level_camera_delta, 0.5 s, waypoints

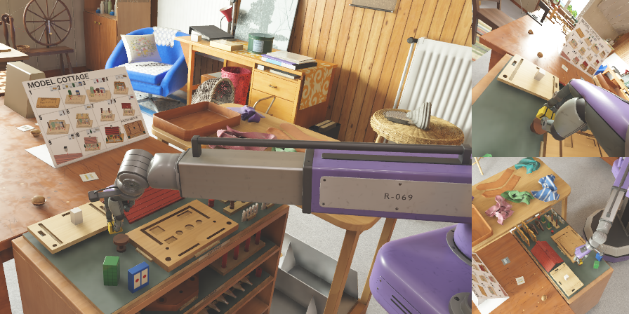R -231 599 813, 0 100 0, -53 0 85, 13, tips 15 34 121, 24 62 123, 6 62 123, -8 29 69, -16 30 60. Base. Camera 692, 5 43 90, 99 -10 0

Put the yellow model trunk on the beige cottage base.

R612511531500467500487t502514495i499492498m500492497r500500495l500501498 B500500500
